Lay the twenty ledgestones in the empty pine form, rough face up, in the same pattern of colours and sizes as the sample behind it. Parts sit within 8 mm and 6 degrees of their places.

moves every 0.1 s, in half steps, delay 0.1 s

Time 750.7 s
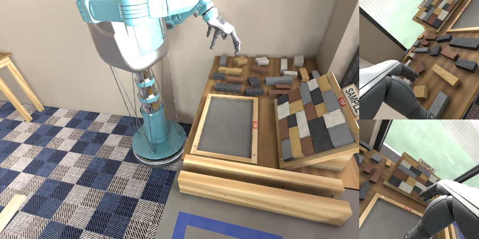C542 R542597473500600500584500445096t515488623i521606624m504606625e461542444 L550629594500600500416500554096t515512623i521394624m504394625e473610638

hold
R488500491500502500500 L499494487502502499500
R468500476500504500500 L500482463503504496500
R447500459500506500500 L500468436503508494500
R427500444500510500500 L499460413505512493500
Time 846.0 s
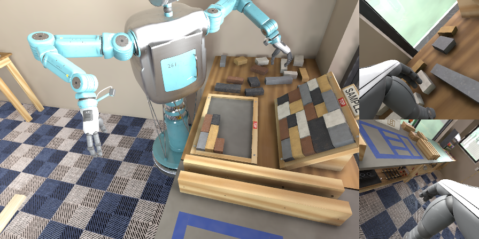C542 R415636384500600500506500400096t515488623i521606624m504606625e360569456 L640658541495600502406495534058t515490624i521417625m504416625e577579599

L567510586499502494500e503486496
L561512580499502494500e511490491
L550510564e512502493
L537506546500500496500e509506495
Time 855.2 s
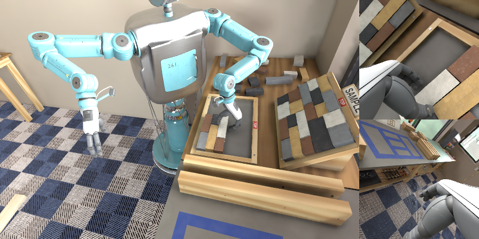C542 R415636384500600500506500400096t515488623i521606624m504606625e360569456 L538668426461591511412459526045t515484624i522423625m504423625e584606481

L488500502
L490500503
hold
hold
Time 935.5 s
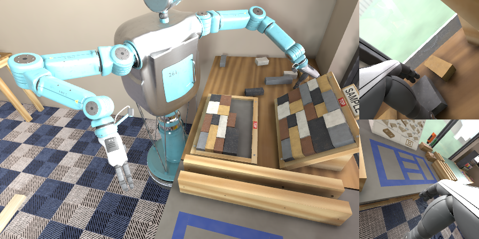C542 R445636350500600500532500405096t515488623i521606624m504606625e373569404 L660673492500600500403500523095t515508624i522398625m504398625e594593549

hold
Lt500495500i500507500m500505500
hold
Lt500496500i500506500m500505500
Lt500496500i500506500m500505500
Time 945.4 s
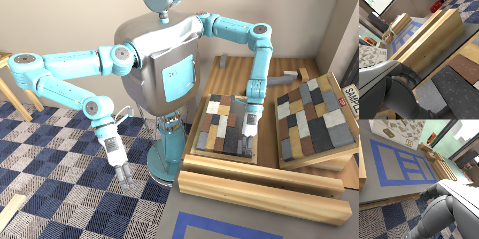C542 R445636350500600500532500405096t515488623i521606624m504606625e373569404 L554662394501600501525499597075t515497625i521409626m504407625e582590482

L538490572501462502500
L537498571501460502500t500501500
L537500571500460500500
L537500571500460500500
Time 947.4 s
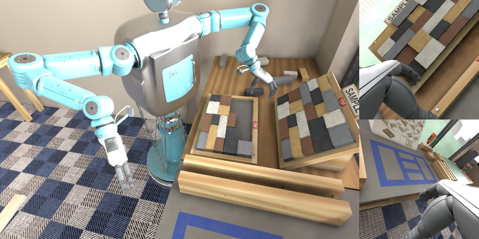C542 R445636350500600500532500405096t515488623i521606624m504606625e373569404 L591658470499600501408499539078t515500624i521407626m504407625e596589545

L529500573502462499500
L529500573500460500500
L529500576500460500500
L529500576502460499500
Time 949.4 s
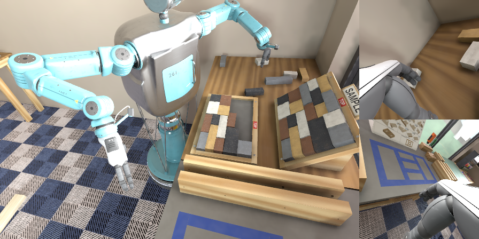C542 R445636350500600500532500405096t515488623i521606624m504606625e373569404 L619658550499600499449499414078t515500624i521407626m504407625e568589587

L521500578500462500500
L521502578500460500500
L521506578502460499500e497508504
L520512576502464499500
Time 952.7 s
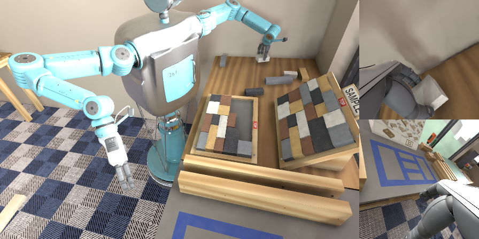C542 R445636350500600500532500405096t515488623i521606624m504606625e373569404 L628664582500600500504500400050t515486624i521422626m504421626e569589587

L467456417499526503500e493504504
L463482401500530504500
L460494396500532504500
L459500395500534504500
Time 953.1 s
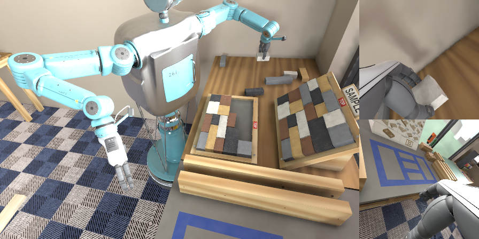C542 R445636350500600500532500405096t515488623i521606624m504606625e373569404 L621656565498600501485501401049t515486624i521422626m504421626e567590588

L459500395500534504500
L460500396498532505500
L460500396498532505500
L458498397498534505500
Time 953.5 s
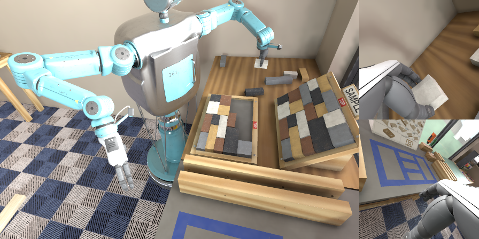C542 R445636350500600500532500405096t515488623i521606624m504606625e373569404 L612656543496600502462500408049t515486624i521422626m504421626e574588583

L459498395498534505500
L459498395498532505500
L460498396497532504500
L460498396497532504500e548494418
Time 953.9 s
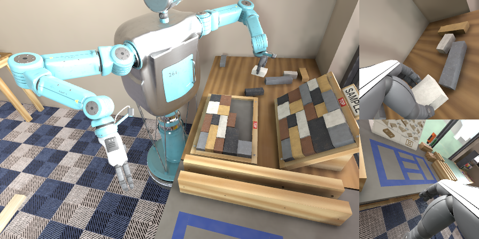C542 R445636350500600500532500405096t515488623i521606624m504606625e373569404 L604656521493600503441498420049t515486624i521422626m504421626e584588570

L458498397497532506500e543492414
L460498396497534506500e537494406
L460498396498534505500e531496400
L460498396497532504500e525496397
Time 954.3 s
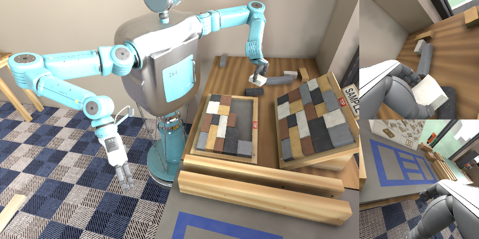C542 R445636350500600500532500405096t515488623i521606624m504606625e373569404 L595656499491600503423495436049t515486624i521422626m504421626e594587552

L460498396496532505500e516498402
L460498396496532505500e509498401
L458498397496534505500e502500405
L460498396496534505500e496498408
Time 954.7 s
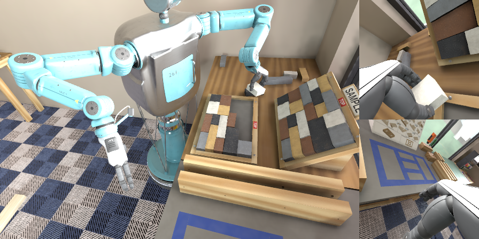C542 R445636350500600500532500405096t515488623i521606624m504606625e373569404 L586656477489599504410492456049t515486624i521422626m504421626e598587530

L460498396496532505500
L460498396496532505500
L460498396494534506500
L460498396494534506500e476498424
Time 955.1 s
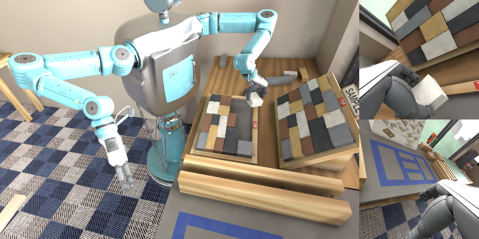C542 R445636350500600500532500405096t515488623i521606624m504606625e373569404 L578656455486599505403488479049t515486624i521422626m504421626e596587511

L460496396496532505500e471496424
L458496397496532505500e469498428
L459500399494532506500e466504432
L462500400494532506500e465504437
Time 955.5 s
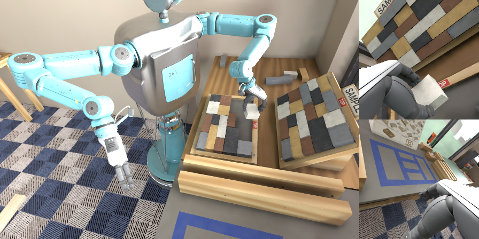C542 R445637350500600500532500405096t515488623i521606624m504606625e373568404 L569656434484598506401483503049t515486624i521422626m504421626e590587494

L464498403493530504500e463504443
L468498415493526504500e465504451
L475500436495520503500
L486500459497514502500
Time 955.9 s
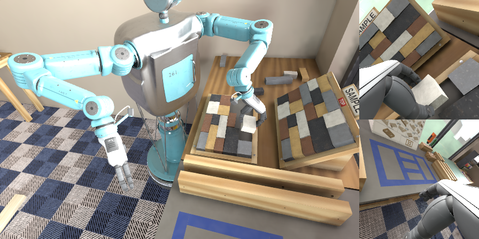C542 R445636350500600500532500405096t515488623i521606624m504606625e373569404 L561656415481598506405481524049t515486624i521422626m504421626e582588482

L495498482
hold
hold
L501510502498498501500
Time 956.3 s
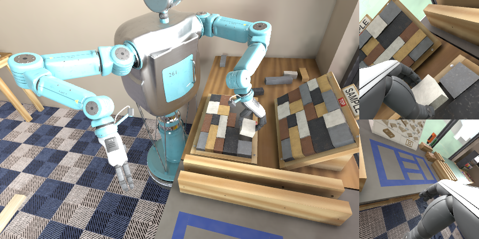C542 R445636350500600500532500405096t515488623i521606624m504606625e373569404 L560656411481598506406480528049t515486624i521422626m504421626e580589479

L502522503
L502530503500498500500
L501530502500498500500
L498526501
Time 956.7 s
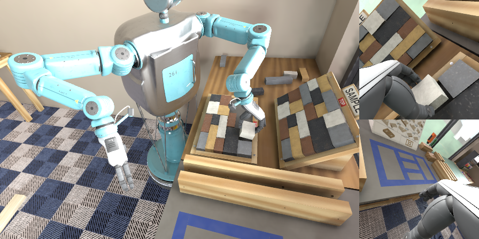C542 R445636350500600500532500405096t515488623i521606624m504606625e373569404 L560661411481598505406480527049t515486624i521422626m504421626e580591479

L497522499
L496518497
L497516495
L497512495
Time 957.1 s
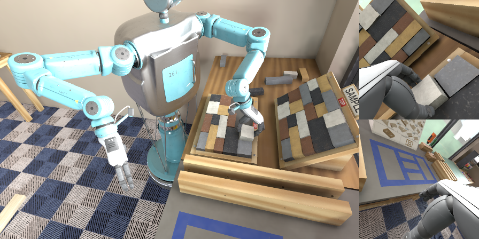C542 R445636350500600500532500405096t515488623i521606624m504606625e373569404 L560666411481598505406480527049t515486624i521422626m504421626e579595478

L500510496
L499506498
L500502500
Lt503470494m501512497
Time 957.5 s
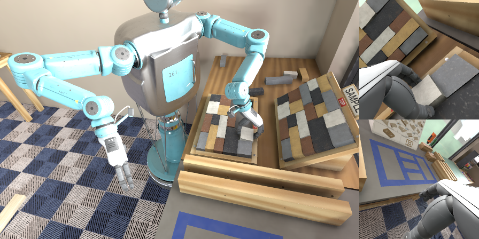C542 R445636350500600500532500405096t515488623i521606624m504606625e373569404 L560669410481598505406480527049t515486624i521422626m504421626e578596478

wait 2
L500500500t501485498i499510499m500506499
Lt499500500i499500500m499500500
Lt500501500i500499500m500499500
Lt500501500i500498500m500498500
Lt500501500i500498500m500498500
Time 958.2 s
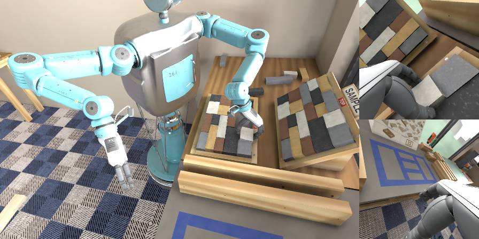C542 R445636350500600500532500405096t515488623i521606624m504606625e373569404 L560669410481598505406480527054t515489625i521420626m504420626e578596478

Lt500501500i500497500m500497500
Lt500507500i500493500m500493500
Lt500505500i500495500m500495500
Lt500503500
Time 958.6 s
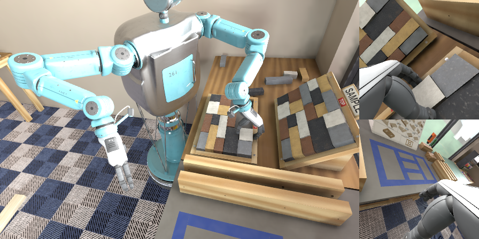C542 R445636350500600500532500405096t515488623i521606624m504606625e373569404 L560669410481598505406480527063t515493625i521415626m504415626e578596478

Lt500499500
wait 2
L500474500t500507500i500493500m500493500e504478500
L503450505t500513500i500487500m500487500
L526446534497498499500t500514499i500487499m500486499
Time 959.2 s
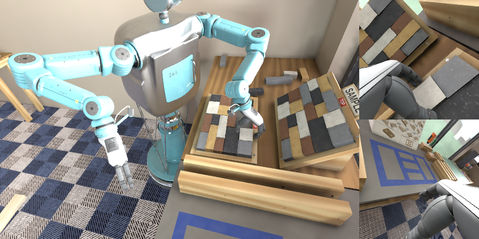C542 R445636350500600500532500405096t515488623i521606624m504606625e373569404 L560665410481598505406480527073t515497625i521409626m504409626e578595478

L548460565496496497500t500508499i500492499
L564474586494494497500e559476588
L565486592494492497500m500499500e555480598
L564486593493492495500e548484602
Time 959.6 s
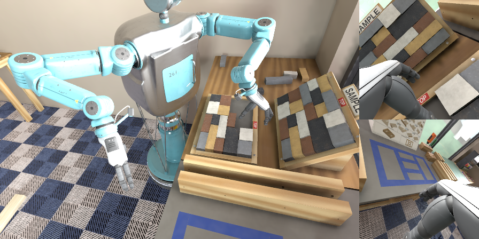C542 R445636350500600500532500405096t515488623i521606624m504606625e373569404 L570658424483598500405483524095t515508624i521398625m504398625e587589490

L562482594493490495500e539486606
L561472592491488496500e530484611
L558464591492488498500e522482616
L557458589494488497500e513482617
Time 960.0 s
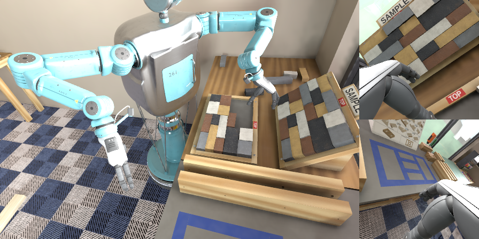C542 R445636350500600500532500405096t515488623i521606624m504606625e373568404 L583653443486599492402488518095t515508624i521398625m504398625e596585512

L560454586493488495500e503484615
L565460583491490496500e492490617
L572466579491492496500e483496622
L582476576491494496500e474502613
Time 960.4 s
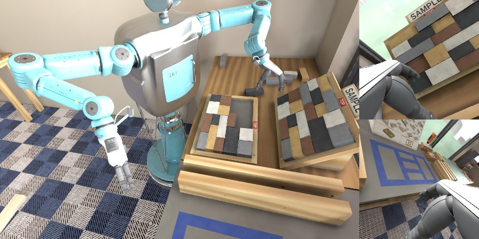C542 R445637350500600500532500405096t515488623i521606624m504606625e373569404 L594645459489598486401491512095t515508624i521398625m504398625e597582538

L588484570491496496500
L593496563491498496500
L598504555491498496500
L603514548493498495500
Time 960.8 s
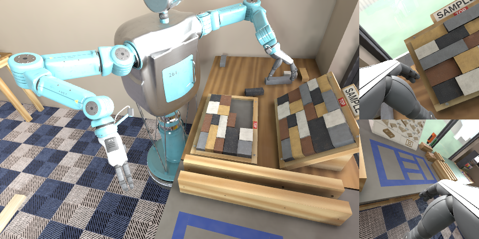C542 R445636350500600500532500405096t515488623i521606624m504606625e373569404 L612641473492597479401494509095t515508624i521398625m504398625e591584559

L604520538493498495500
L605528524491496496500
L605536512491496496500
L604544497491494496500
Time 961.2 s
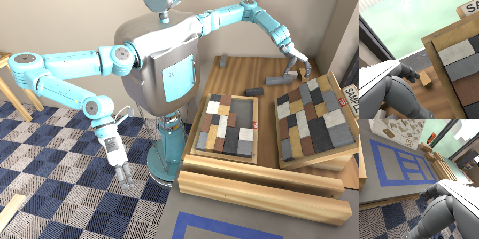C542 R445636350500600500532500405096t515488623i521606624m504606625e373569404 L634645481495596473400497508095t515508624i521398625m504398625e588586565

L600550485492494498500e528504440
L591552474492492498500
L583548467494492497500
L564542471495494498500
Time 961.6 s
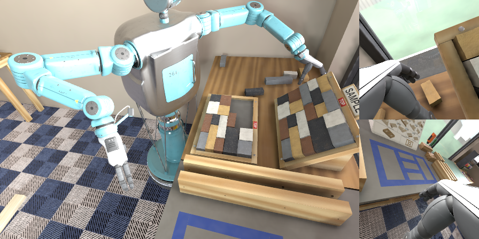C542 R445636350500600500532500405096t515488623i521606624m504606625e373569404 L658656478498594466400499503095t515508624i521398625m504398625e593588554

L546528476495494498500
L523514485
L509504491
hold
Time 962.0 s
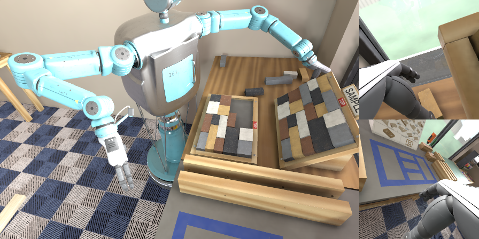C542 R445636350500600500532500405096t515488623i521606624m504606625e373569404 L666661474499593464400499500095t515508624i521398625m504398625e596591544

hold
hold
hold
L499526498500506500500t500497500i500504500m500503500
L499550498502512499500t500495500i500506500m500505500
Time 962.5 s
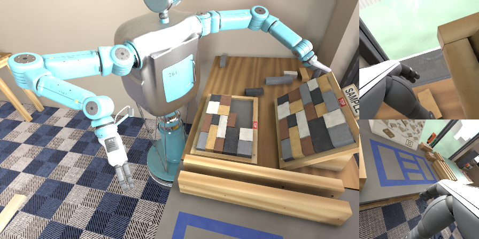C542 R445636350500600500532500405096t515488623i521606624m504606625e373569404 L666661474500593464400500500095t515508624i521398625m504398625e596591543

L499552498t500495500i500506500m500505500
L500536500500504500500t500495500i500506500m500505500
L500524500t500495500i500506500m500505500
L501520502t500495500i500506500m500505500
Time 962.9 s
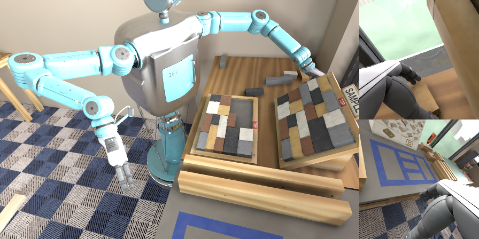C542 R445636350500600500532500405096t515488623i521606624m504606625e373569404 L666671474498593464400500506080t515501624i521407625m504405625e596595540

L500514500t500496500i500506500m500505500
Lt500496500i500501500m500505500
L499504498t500495500m500505500
Lt500501500m500505500
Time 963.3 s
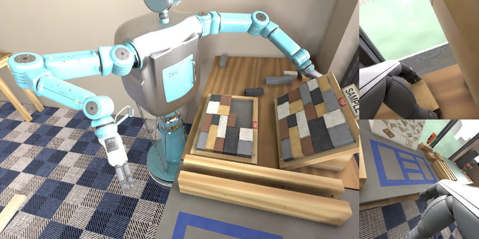C542 R445636350500600500532500405096t515488623i521606624m504606625e373569404 L666673474498593464400500506072t515497624i521411625m504410625e596597539

Lt500495500i500506500m500502500
Lt500482500i499513500m500505500
Lt501470497i499519499m500508499
Lt501469497i499519499m500509499
Lt502468496i500521498m500511498
hold
Lm500511499
L500486500t501469496
L500462500e501478513
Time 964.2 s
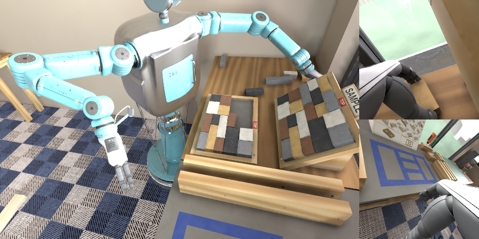C542 R445636350500600500532500405096t515488623i521606624m504606625e373569404 L666673474498593464400500506067t515495625i521412625m504412625e596597539

L491436505499502498500e499462531
L473416513501510497500
L448418522501518497500
L425438530501528497500
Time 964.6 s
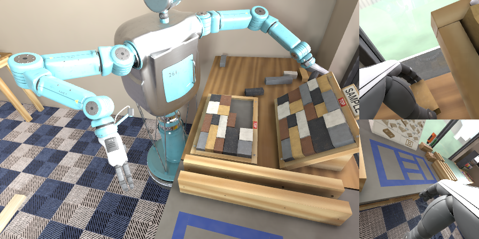C542 R445636350500600500532500405096t515488623i521606624m504606625e373569404 L663662475498594465400501509068t515495625i521412625m504412625e595590546

L408460533501534497500
L403472532501536497500
L405478526501538497500
L408480520501538497500
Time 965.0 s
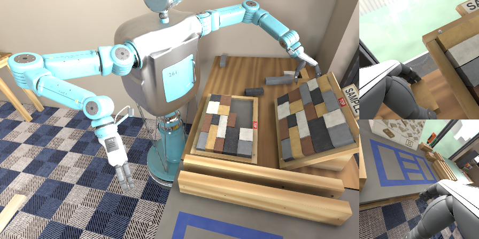C542 R445636350500600500532500405096t515488623i521606624m504606625e373569404 L648653481494594466404503527068t515495625i521412625m504412625e588587564

L408482512499538498500
L411484509499538498500
L412486503499538498500
L416488497496538497500t503469496
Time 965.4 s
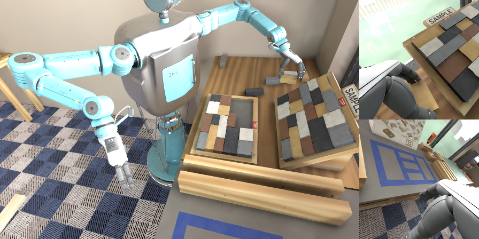C542 R445636350500600500532500405096t515488623i521606624m504606625e373569404 L627648485487594469416506554068t515495625i521412625m504412625e580588576

L417492491496538497500
L420494485496536500500
L422496480496536500500
L425498476495536498500
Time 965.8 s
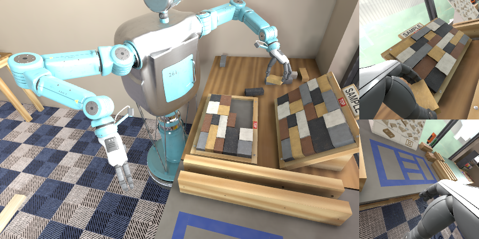C542 R445636350500600500532500405096t515488623i521606624m504606625e373569404 L609646484481594472434509574068t515495625i521412625m504412625e576588581

L428500469495536498500
L429502464496538500500
L432504456493538499500
L434506452493536499500
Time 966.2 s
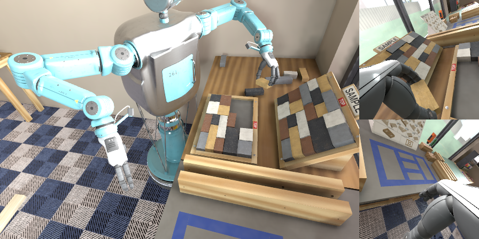C542 R445636350500600500532500405096t515488623i521606624m504606625e373569404 L593647478474593474456512589068t515495625i521412625m504412625e577588579

L436510447493534499500
L439512440491536500500
L440514435491536500500e547500428
L443516431491534500500
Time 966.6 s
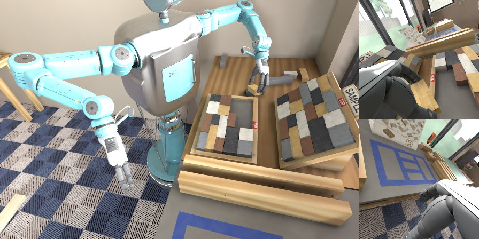C542 R445636350500600500532500405096t515488623i521606624m504606625e373569404 L580649466468592477481518596068t515495625i521412625m504412625e585589570

L446516425491534500500
L448518419489536501500
L450516416488534500500
L454516414488532500500
